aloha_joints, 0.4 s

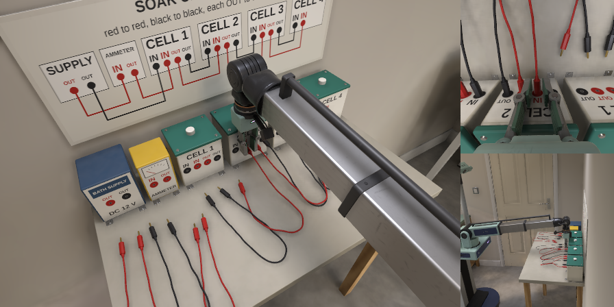R joints -2 97 205 217 0 -97 2, 925 29 79, 0 0 -100, 0 100 0, 19. Torso joints 565. Base. Camera 441 306 629, 64 -29 -72, -47 -88 -6
[-0.034, 1.686, 0.205, 0.217, -0.003, -1.690, 0.034, 0.19, 0.565, 0.000, 0.000, 0.000]

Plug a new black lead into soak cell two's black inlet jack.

[-0.097, 1.709, 0.193, 0.206, -0.003, -1.712, -0.032, 0.26, 0.565, 0.000, 0.000, 0.000]
